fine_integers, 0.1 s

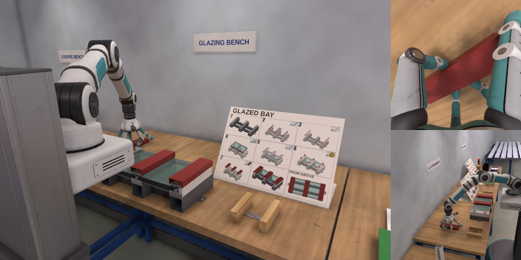R 617 382 10, 0 0 -100, -1 100 0, 57, tips 0 -37 137, 111 -36 131, 21 30 137, -21 30 137, -112 -36 130. Base. Camera -349 -650 512, 80 52 -30, 54 -84 -2
61738,38234,987,141,-31387,61,5730,0,-3718,13678,11111,-3626,13080,2119,2957,13653,-2125,2955,13657,-11189,-3639,13010,0,0,0

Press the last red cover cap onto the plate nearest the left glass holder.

61762,38261,1055,142,-31394,61,4261,0,-3079,13764,10961,-3576,13130,1835,2519,13738,-1834,2523,13748,-10935,-3587,13164,-10,17,-1
